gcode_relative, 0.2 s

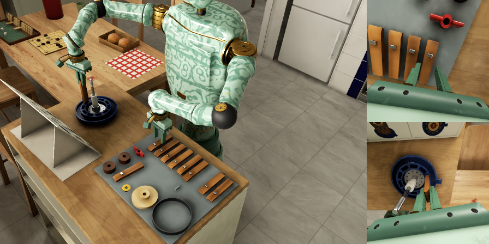R 481 -322 163, 0 -1 -100, 25 -97 1, 11. L 379 103 45, 0 0 -100, 1 -100 0, 37. Base. Camera 1035 870 1033, -54 -52 -66, -71 70 4

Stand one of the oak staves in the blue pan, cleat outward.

T1 G91 G1 X0.8 Y0.5 Z-3.6 A0.0 B0.0 C0.0 S0.0
T2 G91 G1 X-0.4 Y0.3 Z-3.9 A0.0 B0.0 C-0.3 S36.8
